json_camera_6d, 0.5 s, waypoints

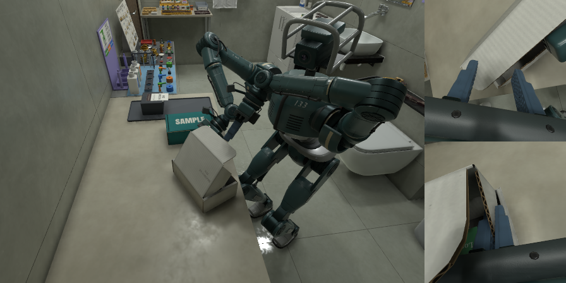R -80 24 918, -76 65 -3, -48 -52 70, 2. L 58 -18 788, -53 80 27, 27 -15 95, 47. Base. Camera 1525, 2 -76 -65
{"right": {"position": [-0.080, 0.024, 0.918], "rotation": [-0.442, -0.548, -0.710, -0.480, -0.524, 0.703], "gripper": 0.002}, "left": {"position": [0.058, -0.018, 0.788], "rotation": [-0.805, -0.576, 0.139, 0.269, -0.146, 0.952], "gripper": 0.047}, "base": [0.000, 0.000, 0.000]}

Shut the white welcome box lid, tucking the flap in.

{"right": {"position": [-0.081, 0.027, 0.920], "rotation": [-0.446, -0.538, -0.715, -0.480, -0.530, 0.699], "gripper": 0.000}, "left": {"position": [-0.028, -0.040, 0.798], "rotation": [-0.592, -0.556, 0.584, 0.627, 0.138, 0.767], "gripper": 0.047}, "base": [0.000, 0.000, 0.000]}
